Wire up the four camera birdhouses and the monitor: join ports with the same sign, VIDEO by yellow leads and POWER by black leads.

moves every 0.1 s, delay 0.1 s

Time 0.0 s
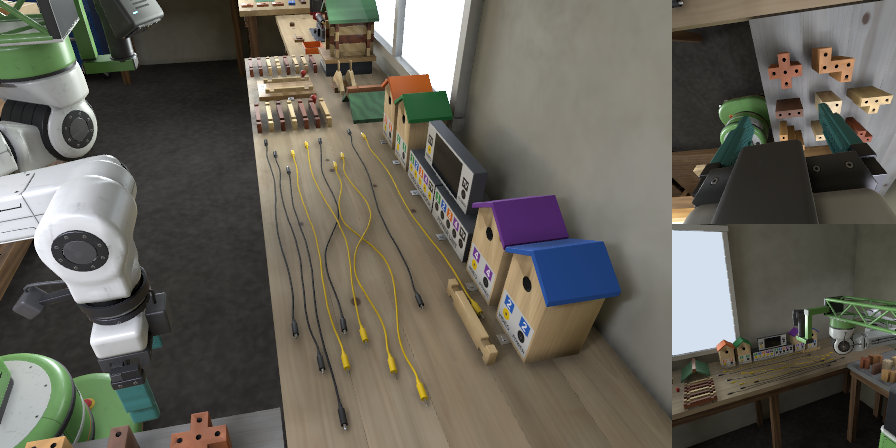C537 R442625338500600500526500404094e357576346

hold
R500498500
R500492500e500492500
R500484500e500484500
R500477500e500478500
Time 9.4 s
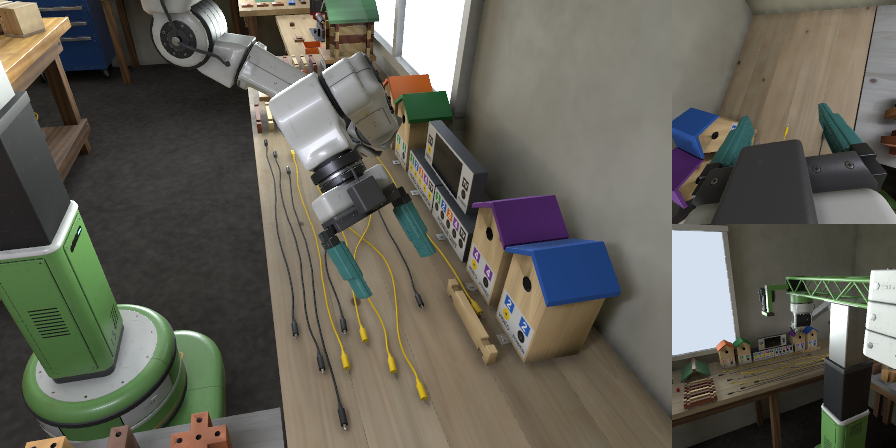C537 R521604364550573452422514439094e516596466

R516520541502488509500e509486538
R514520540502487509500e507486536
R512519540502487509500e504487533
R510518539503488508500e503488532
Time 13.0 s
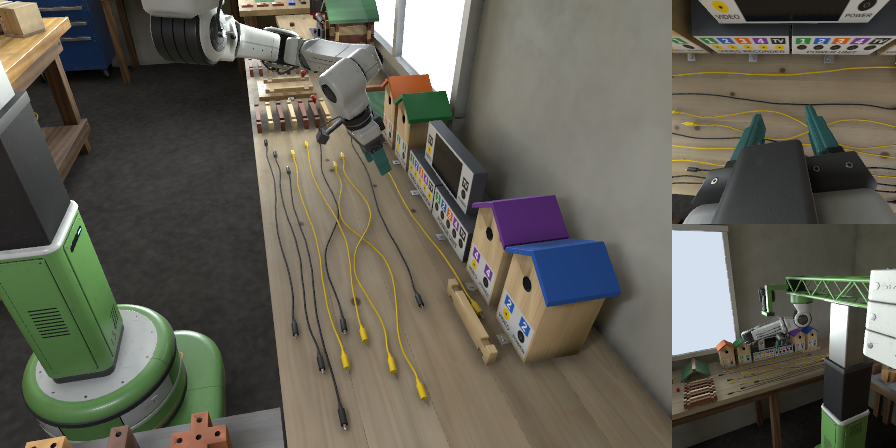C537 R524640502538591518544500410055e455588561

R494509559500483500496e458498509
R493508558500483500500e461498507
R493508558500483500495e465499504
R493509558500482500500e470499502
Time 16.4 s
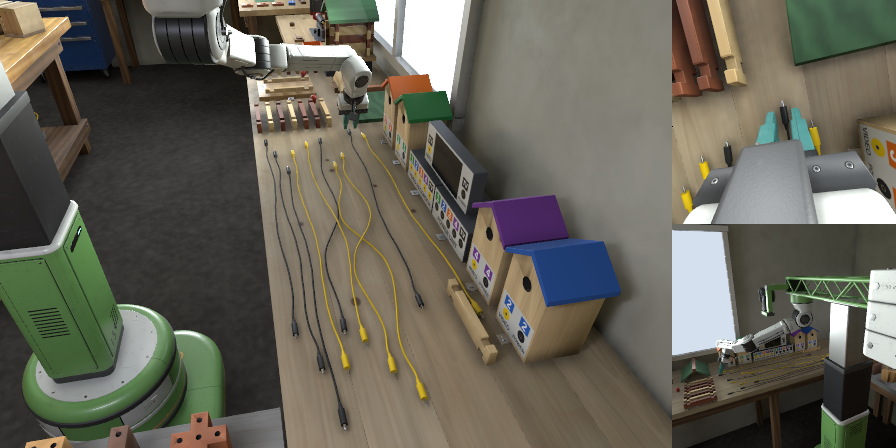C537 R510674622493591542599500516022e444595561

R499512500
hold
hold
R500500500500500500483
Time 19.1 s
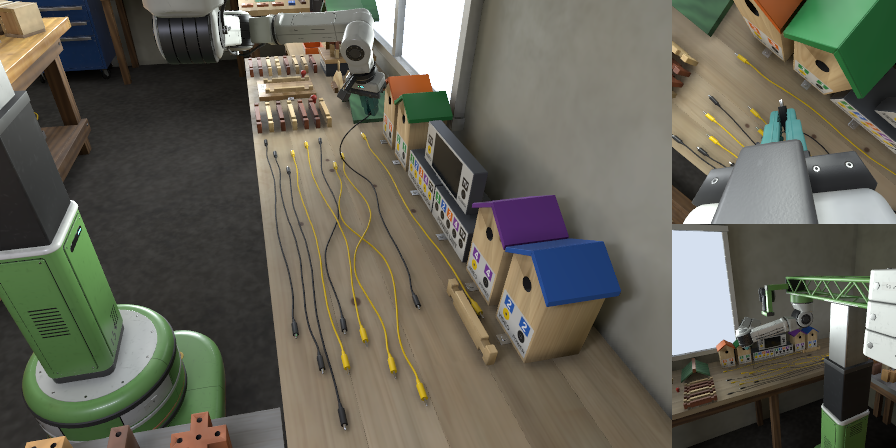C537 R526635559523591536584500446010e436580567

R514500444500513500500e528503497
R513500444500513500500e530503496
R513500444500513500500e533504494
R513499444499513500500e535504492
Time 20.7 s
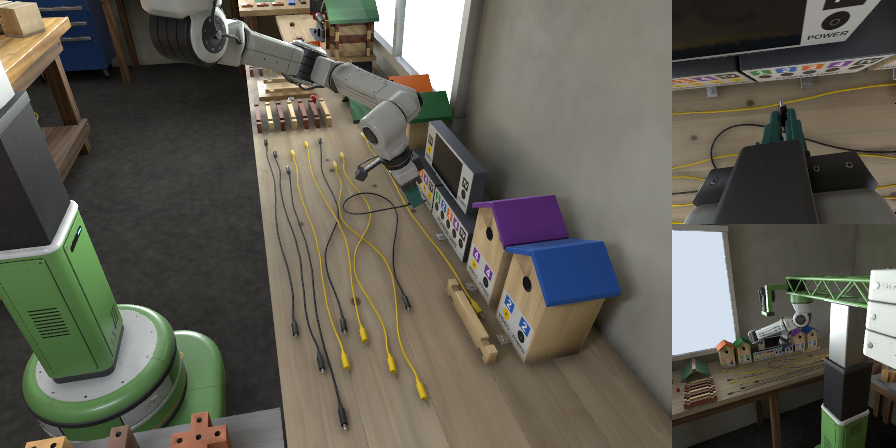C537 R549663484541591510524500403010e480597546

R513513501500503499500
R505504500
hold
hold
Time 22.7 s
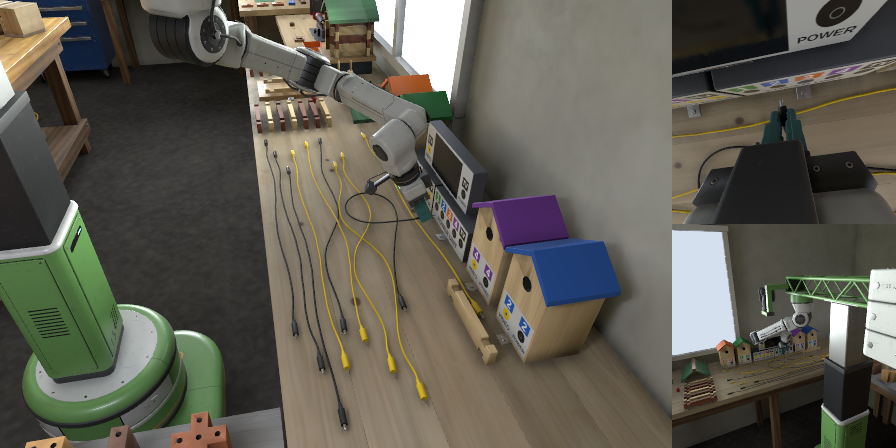C537 R555669484542590509520500402010e482598544

R511499503
R509499502
R510500502
R512500503
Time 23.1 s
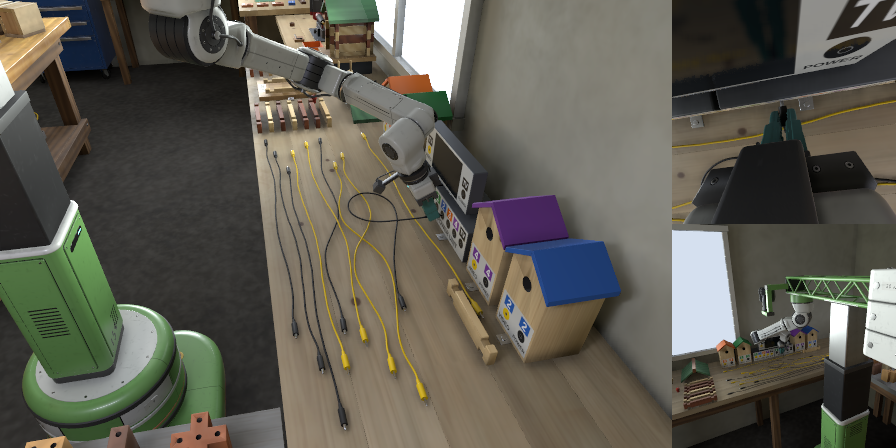C537 R559669485542591508520500402010e483597543

R514500503
R512500503
R509499502
R504499501
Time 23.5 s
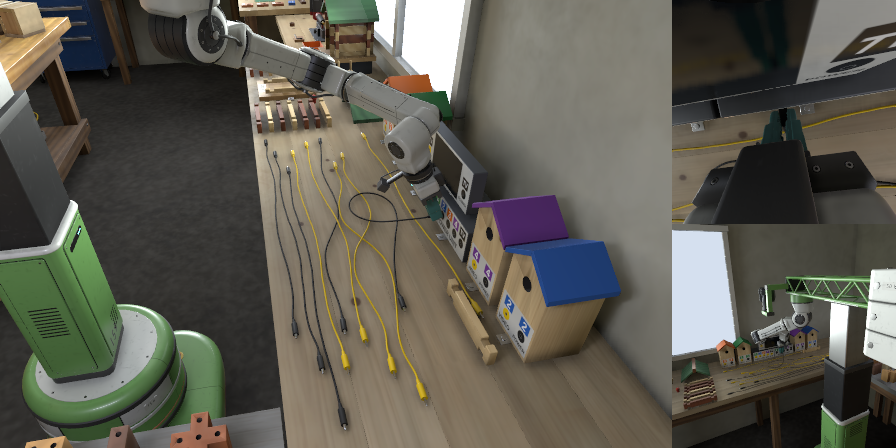C537 R561669486540591508520500402010e484597542

R498499500e496499504
R497499500
hold
hold
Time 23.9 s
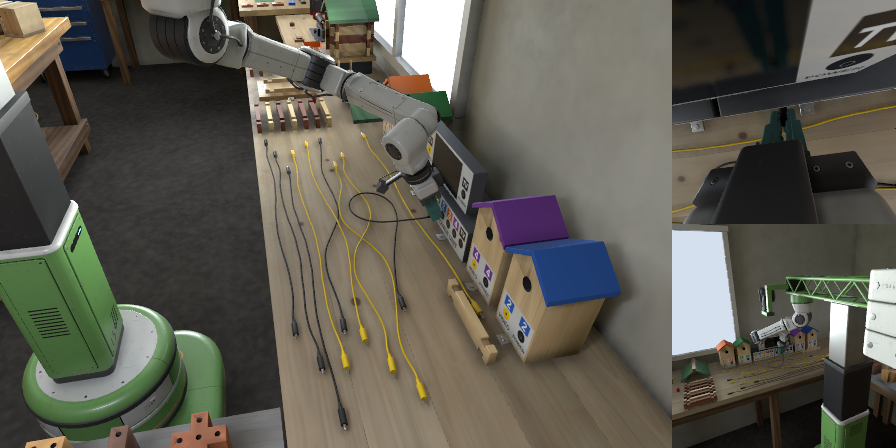C537 R561669486542590508520500402010e484597543

R498499500500500500510
hold
hold
hold
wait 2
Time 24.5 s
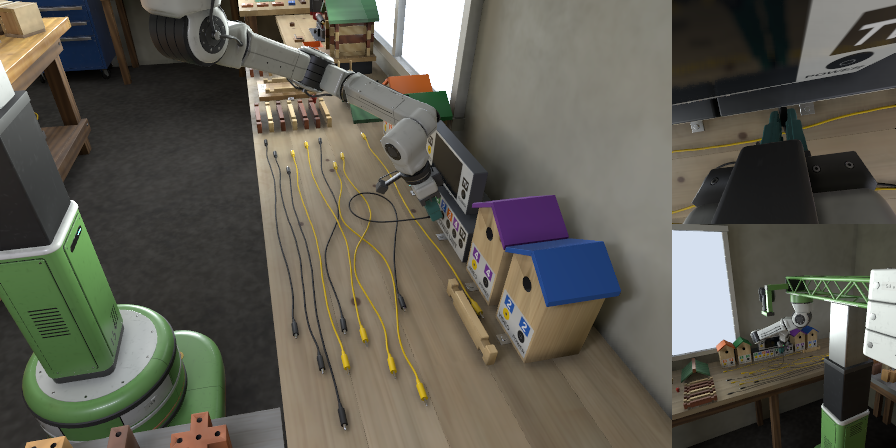C537 R560669486542590508520500402020e483597543

R494494497500502500500
R485483493500505500500
R480477488500510500500
R481480484500515500500
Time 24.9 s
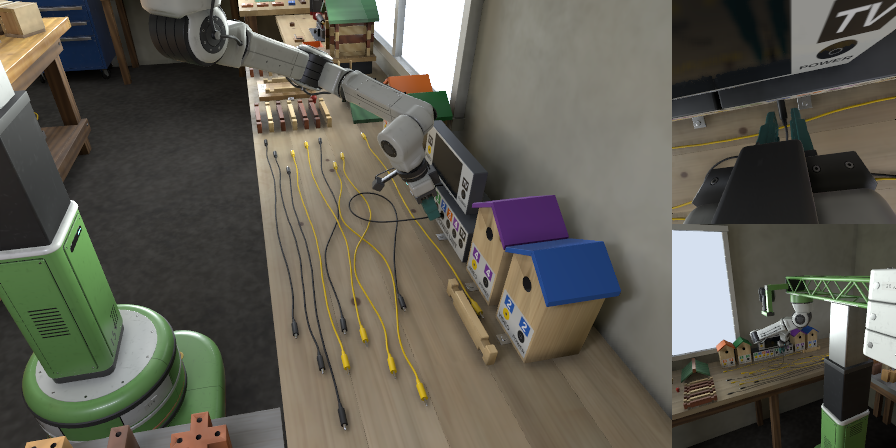C537 R556664484543590506515500401020e482594546

R483485480500519500500e500485508
R485488477500520500500
R487490474500520501500
R489494472500520501500
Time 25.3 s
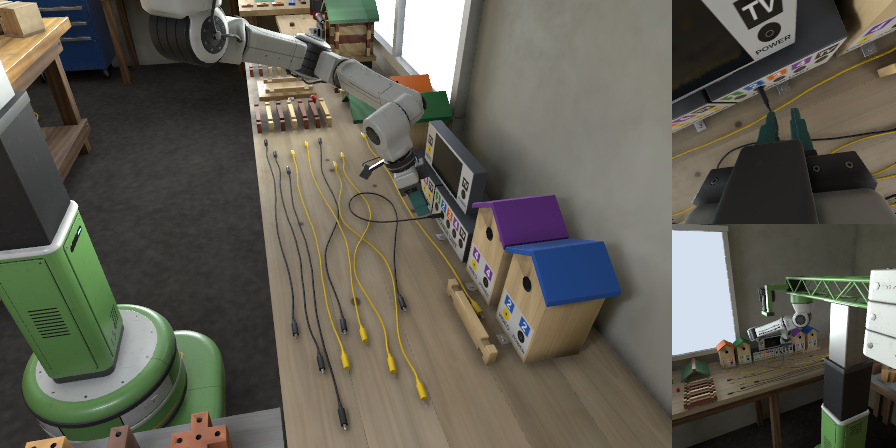C537 R549658475543590495488500401020e483589548

R490496471500520500500
R491498471500520500500
R492499470500520500500e514492492
R492500470500520500500
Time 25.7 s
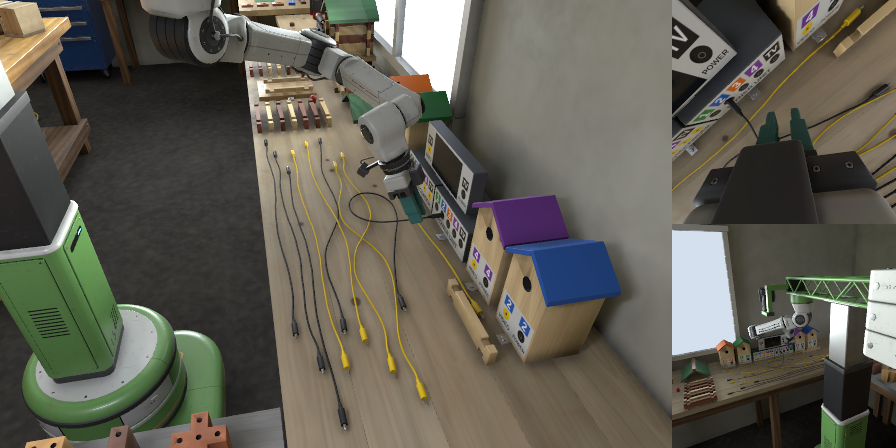C537 R545657463539590483460500409020e487587546

R492500471500520500500
R492499471500520500500
R492499470500520500500
R492500470500520500500
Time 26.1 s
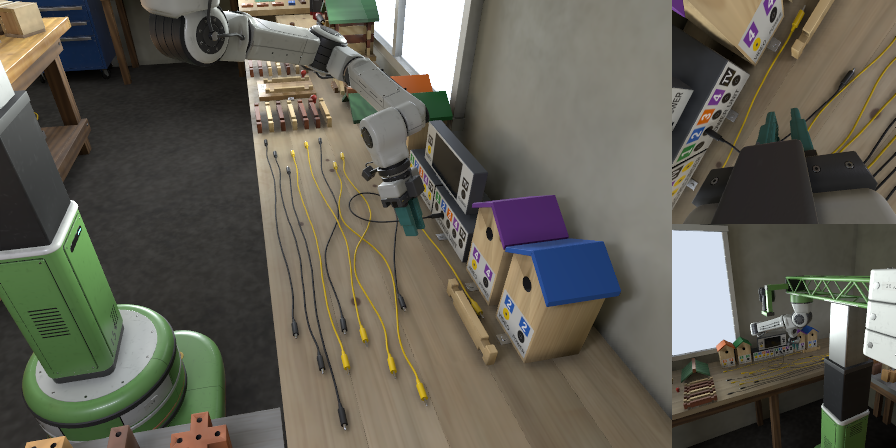C537 R542657450533590473435501424020e494584541

R492501471500520501500
R491501472500519501500e517495484
R491503471500519500500e516497484
R491504472500520500500e515499482
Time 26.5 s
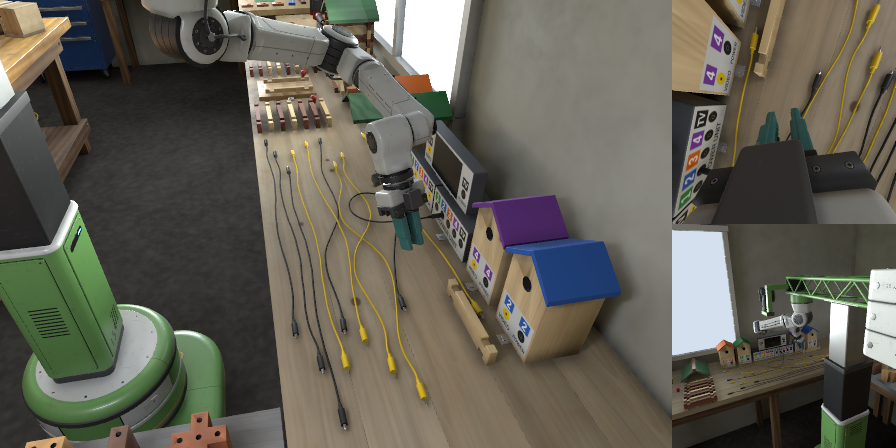C537 R538657438523591465416500446020e501583534

R491507472499520500500e514501481
R492509473499520500500e513504480
R492512475500518500500
R492514477500516500500
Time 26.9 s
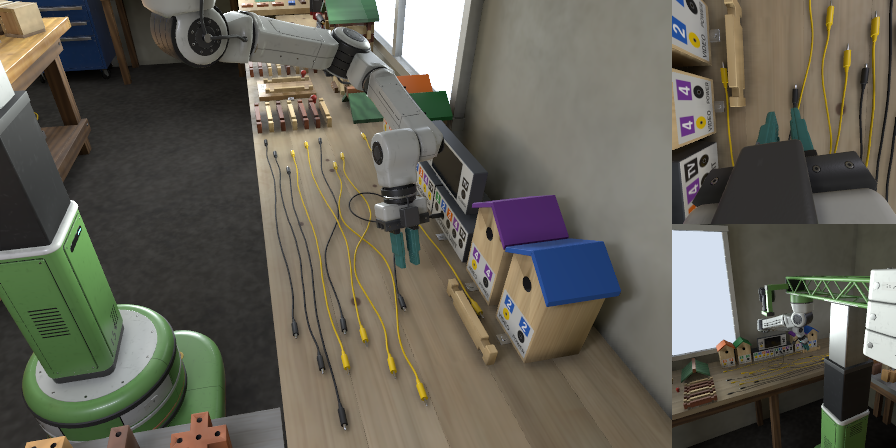C537 R535661427512590459404500472020e506584526

R494513483500511500500
R497507492
R499501498
hold
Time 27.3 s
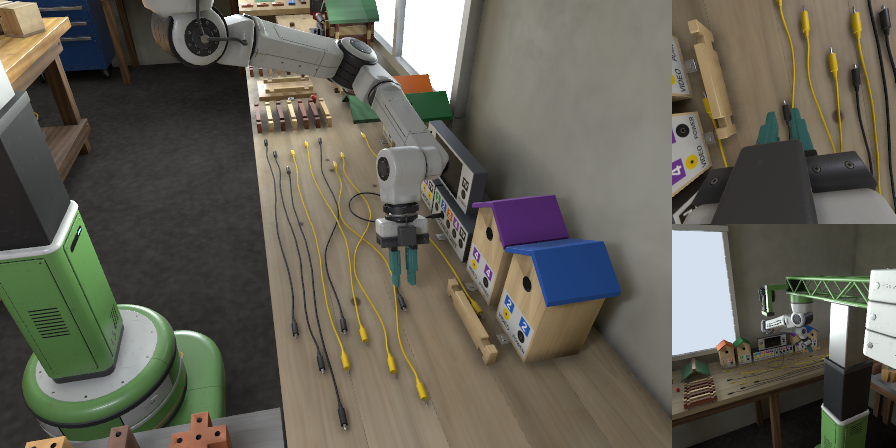C537 R533665421506591458401500485020e508587521

hold
hold
Re495510502
Re489522503
Re485528502
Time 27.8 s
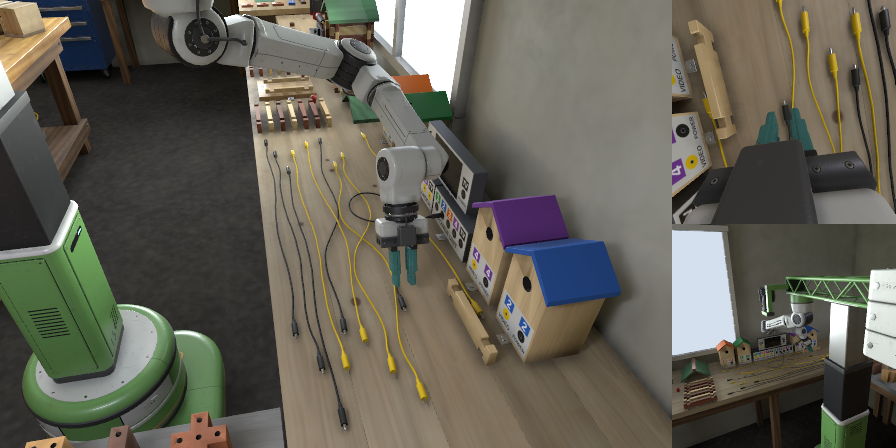C537 R533665421507591458401500485020e506591522

Re484529500
Re485526499
hold
hold
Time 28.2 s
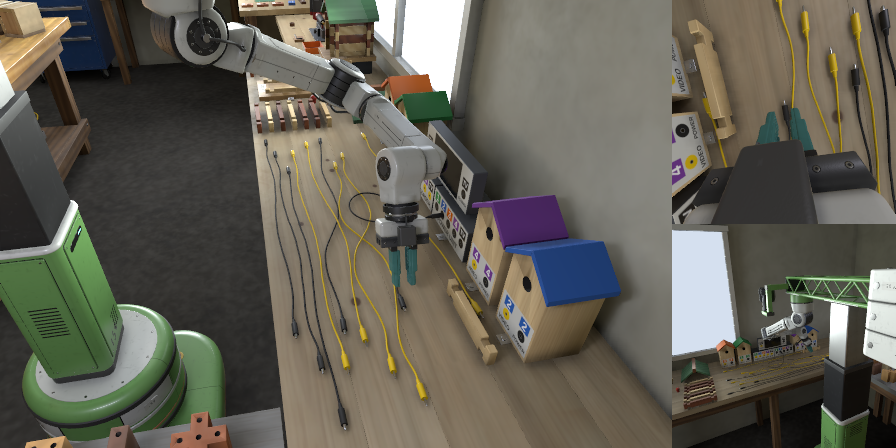C537 R533665421506590458401500485020e500601522

hold
R500514499500500500496
R501527498
R501529498
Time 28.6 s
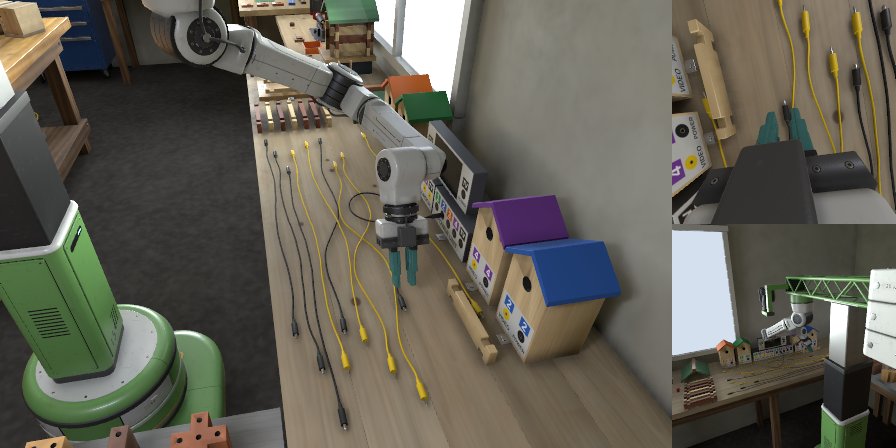C537 R533669421506591458401500485020e499604521

R500522500
R500512500
R500504500
hold
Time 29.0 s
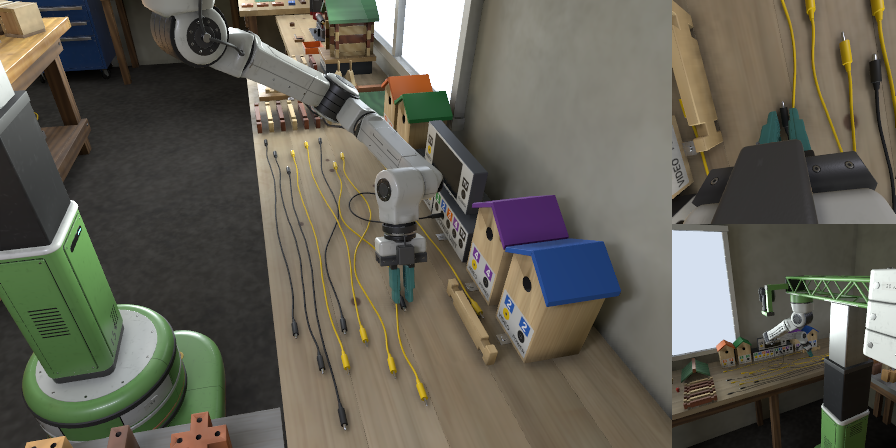C537 R534676420507591458401500485017e498607520

R500499500500499500483
hold
hold
hold
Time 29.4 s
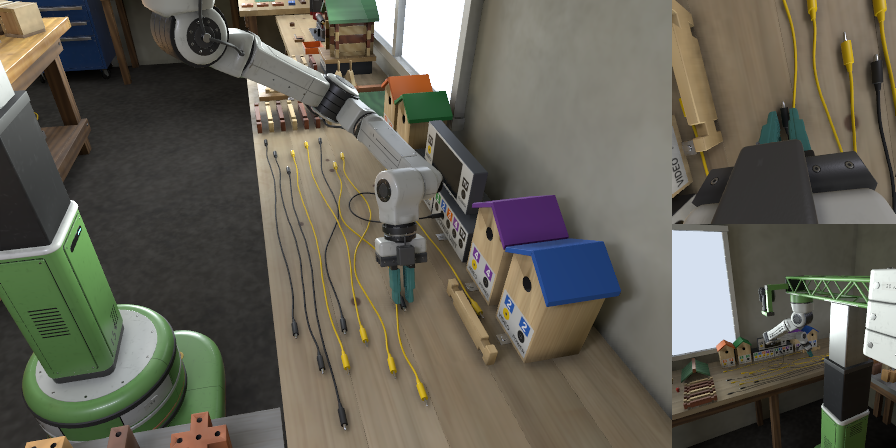C537 R534676420507591458401500484016e498607520

hold
hold
hold
hold
R502485497500496500500
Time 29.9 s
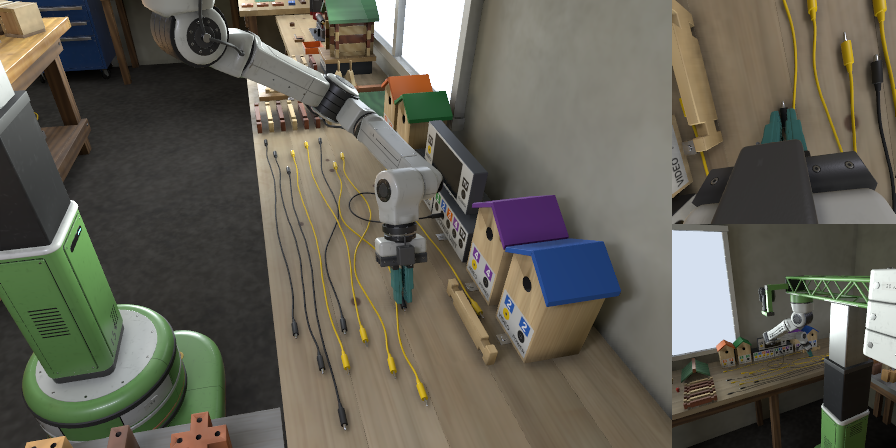C537 R534676420507591458401500484010e498607520

R505469494501491500500
R507461493501486500500
R507462492501482500500
R507462493501480501500
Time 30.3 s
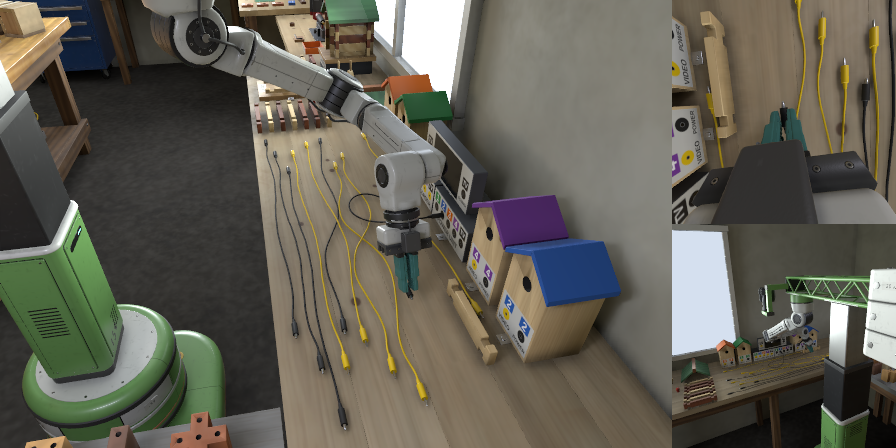C537 R536662418515591461406500466010e501602519

R507462493501480501500e516484490
R509462492502480501500
R510463490501480501500
R512466487501480501500
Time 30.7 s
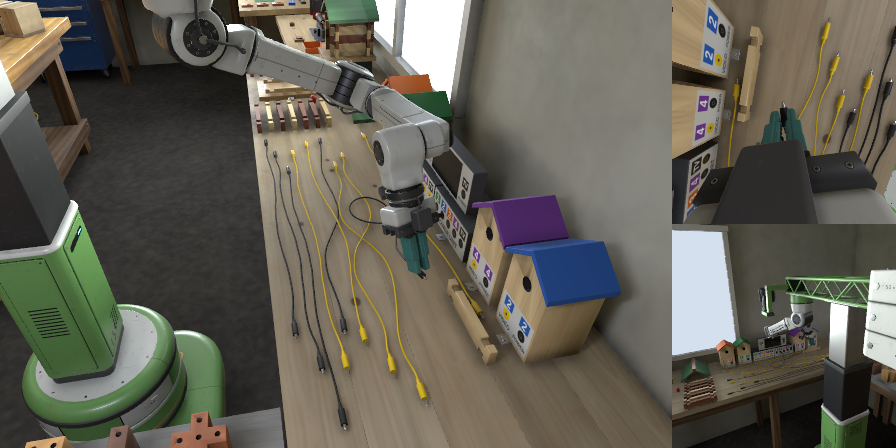C537 R540646414523592468420500440010e508596514

R514470483501480501500
R517476478501480501500
R520482474501480500500
R523491472501480500500e515488458
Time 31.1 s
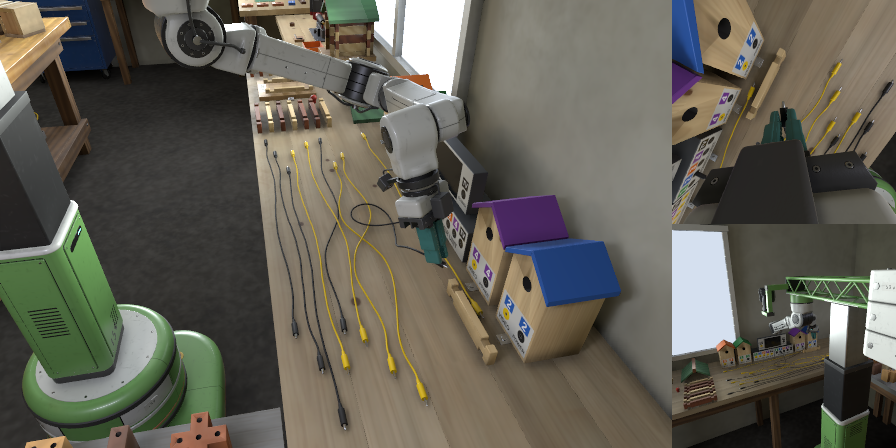C537 R547636406530593478441500419010e516591500

R524499471501480501500e512491457
R523508473500480501500e508496457
R523515476500480501500
R521522480500480501500
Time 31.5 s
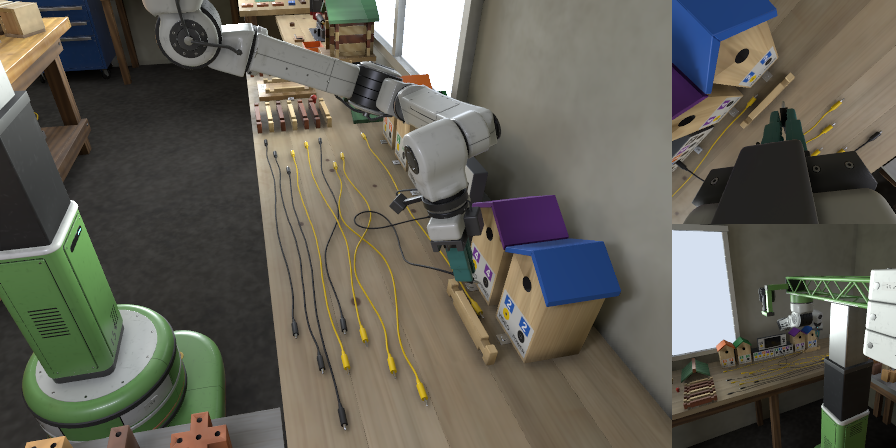C537 R557638394533594488467500406010e519588482

R519529485500480501500
R516534490500480500500
R514536494500480501500
R513536496500481501500
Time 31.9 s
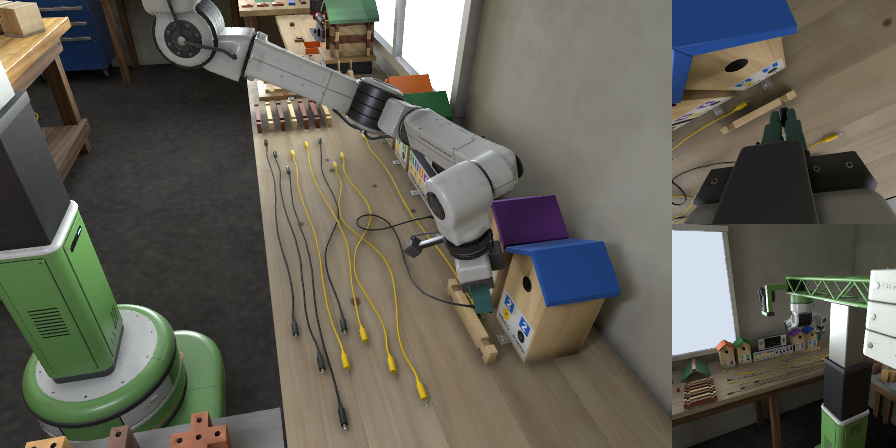C537 R564652389533594499496500400010e517593469

R513535497500482501500e493507474
R517529499500485500500e495502476
R520521501500489500500
R514511501
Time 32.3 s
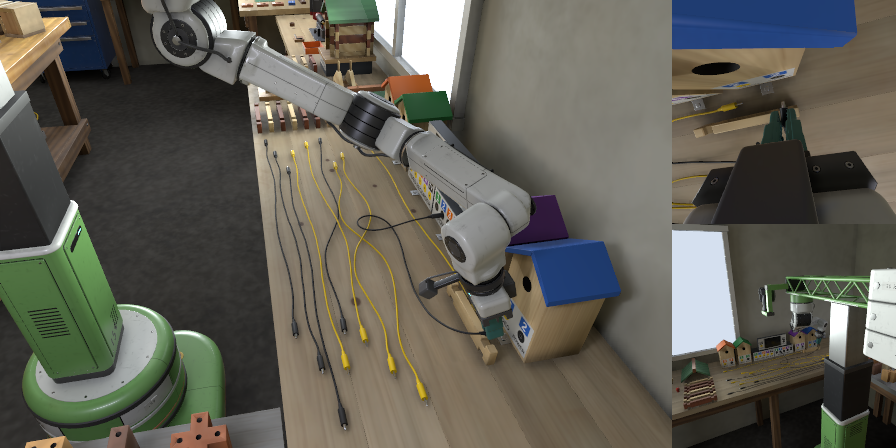C537 R571664389532595506518500402010e515595458

R505503500
hold
hold
R502500500500499499500
R505501501500499498500
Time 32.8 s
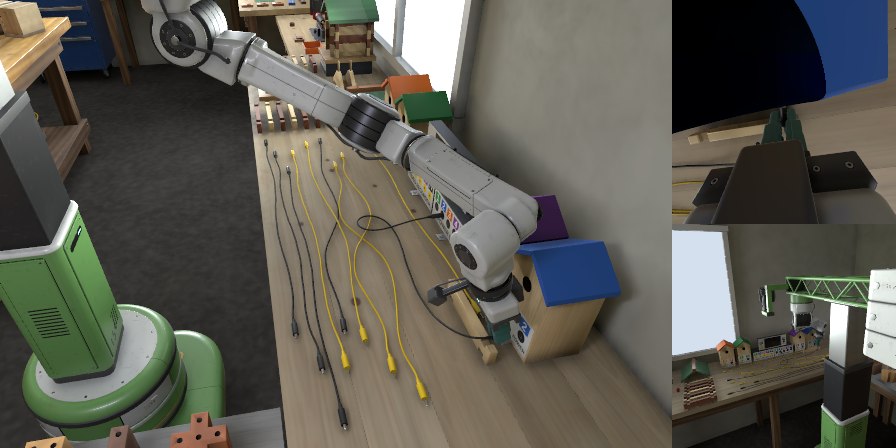C537 R572665389532595506519500402010e515595457

R505503500501500493500
R504504501502500489500
R505505501502500491500
R508504502
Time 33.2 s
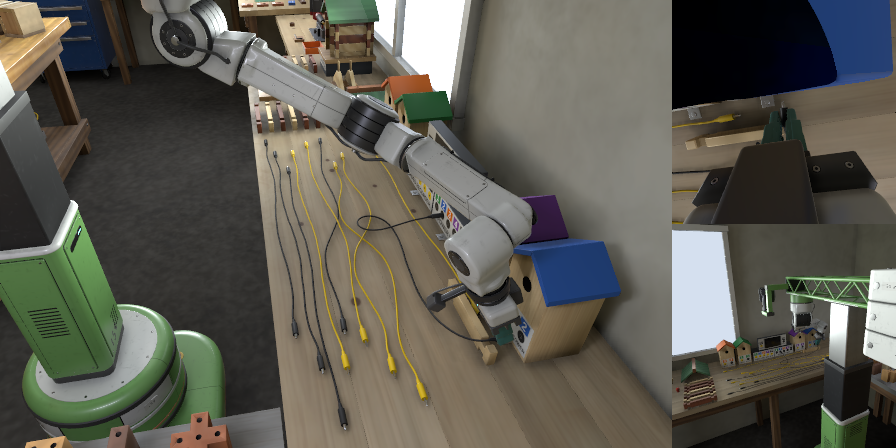C537 R574667389542590508520500402010e514596457

R509503502
R509501502
R509499501
R510499502
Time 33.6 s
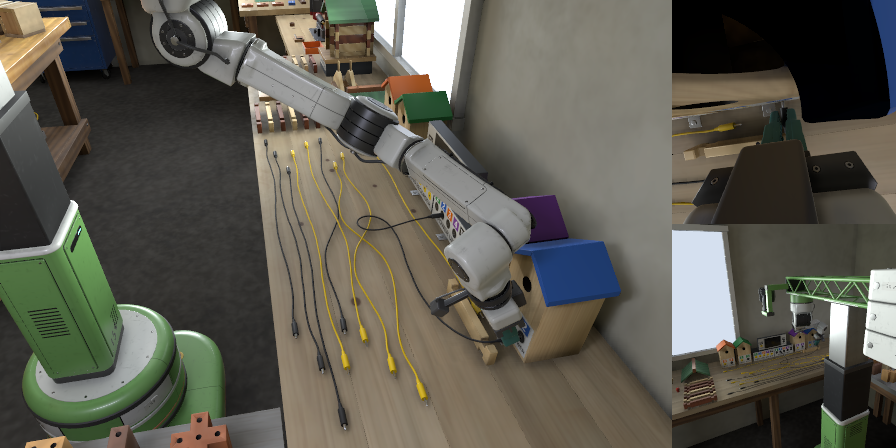C537 R578668390543590509520500402010e514595455

R513499503
R515499503
R515498503
R510498502
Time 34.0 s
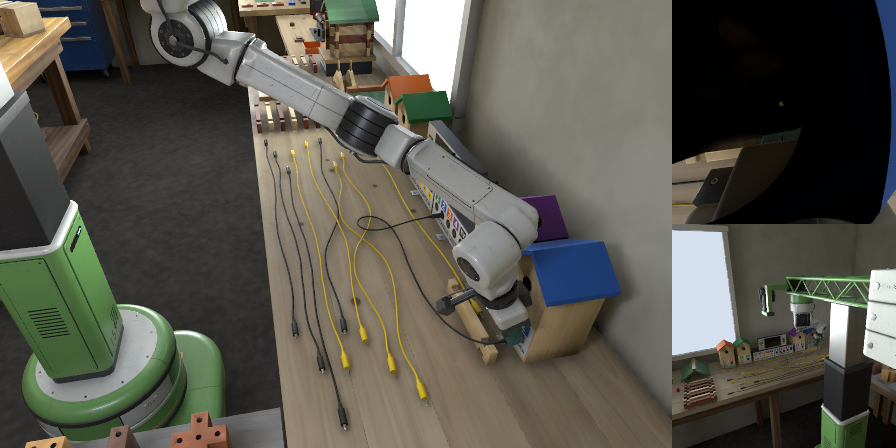C537 R580668390540591509520501402010e514594453

R504498501
R499499500
R498499500
R498499500
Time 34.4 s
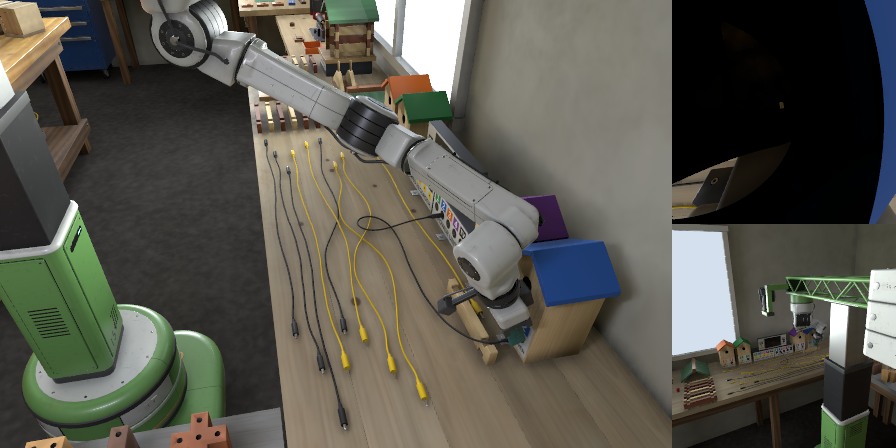C537 R580668390543590508520500402010e514595455

hold
hold
R498499500500500500510
hold
R498499500
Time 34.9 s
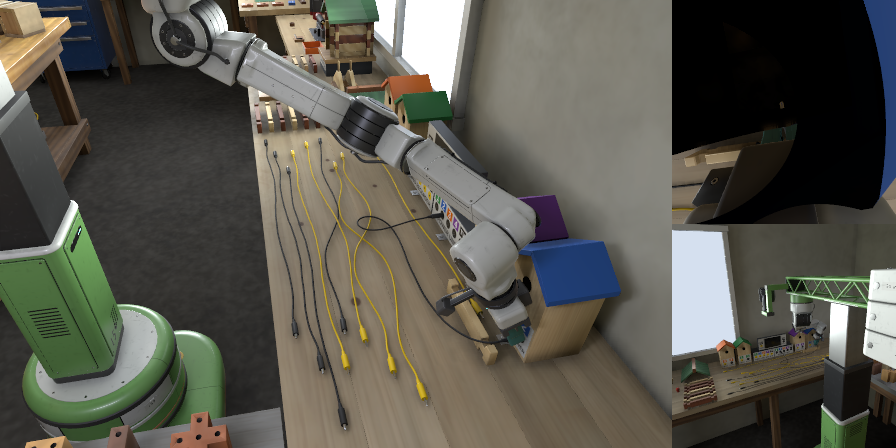C537 R580668390544590508520499402010e514595456

hold
hold
hold
R493493501500499500500
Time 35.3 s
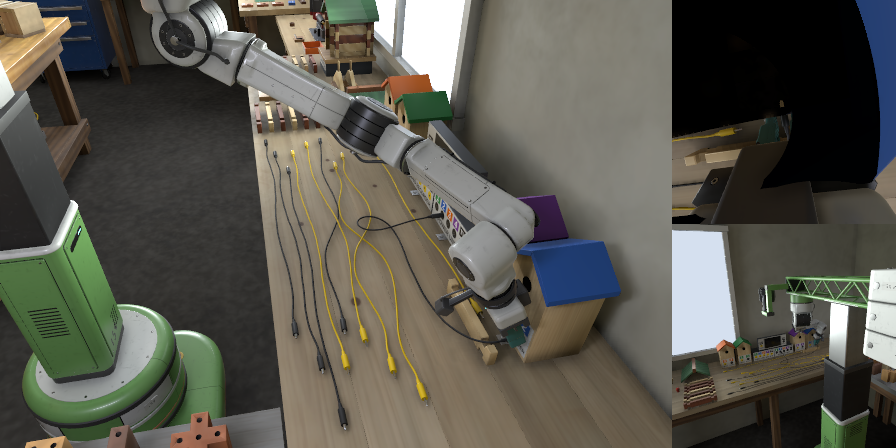C537 R579668390544590508520500402020e514595456

R482480504500497500500e507494515
R473474514500494500500e508496528
R471475531500491501500
R475483545500489501500
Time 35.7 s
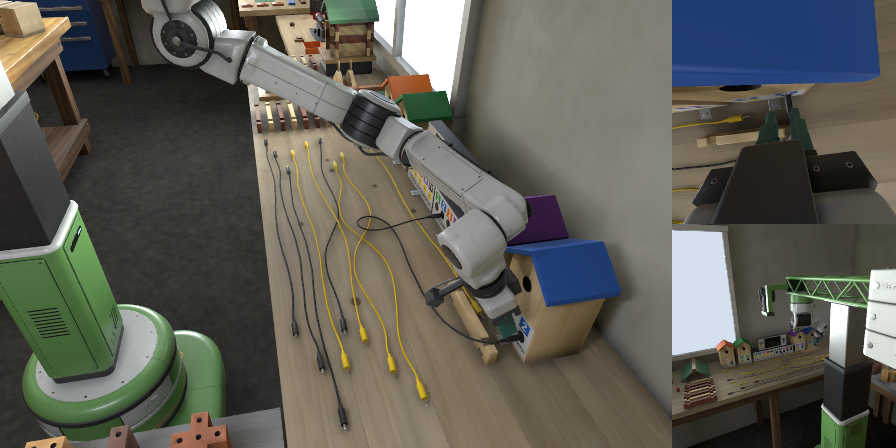C537 R572660394543590511525499403020e517595467

R482491554500488501500
R485498558501488501500e495508549
R487500560501488500500e493506549
R488500559500488500500e489507548
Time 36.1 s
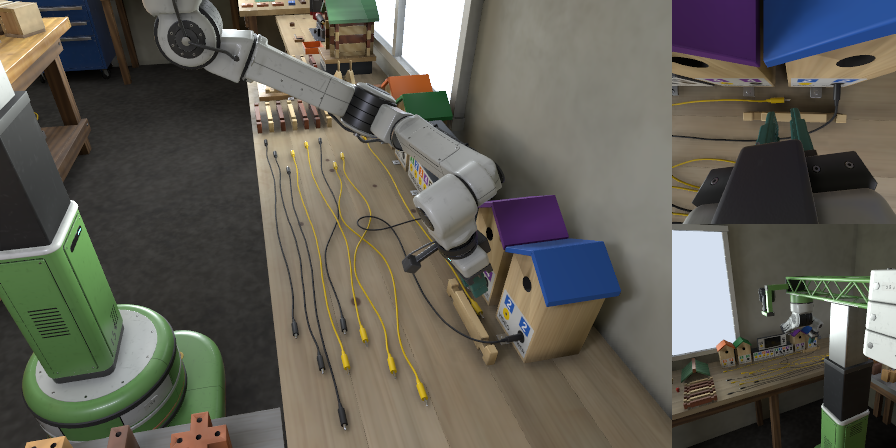C537 R564656416540590518541500409020e515598488

R488501559500488501500e486508547
R488501559500488501500e484507545
R488500559500488501500e482506544
R487500559501488501500e479505543
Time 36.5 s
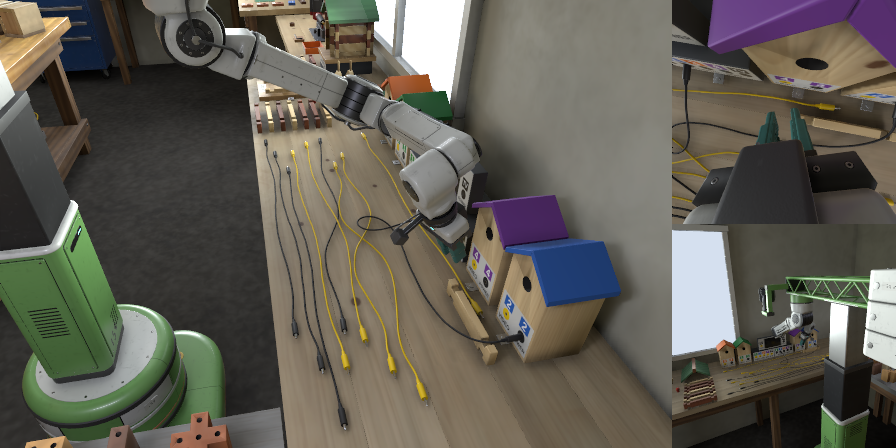C537 R559657441537590524556499417020e508601508

R487500558501488500500e477504541
R487500557500488500500e475503540
R488500557500488500500e474502539
R488500558500488501500e472501537
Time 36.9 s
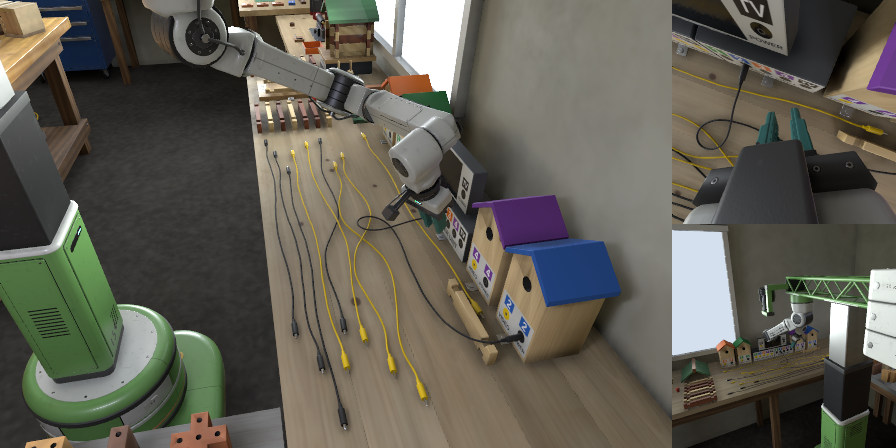C537 R554657465532590529569499428020e497603525

R488500558500488501500e470500535
R488499558500488500500e469498533
R487500557501488500500e468498531
R487500557500488500500e468497528
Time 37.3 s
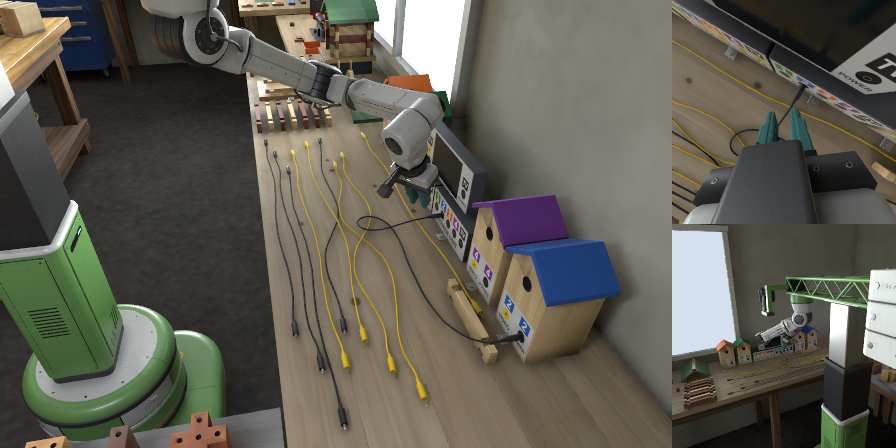C537 R548657490526590534581499441020e484602539

R488500557500488501500e467497526
R488499557500488501500e467496524
R488500557500489500500e467496522
R487500557500489500500e468495520
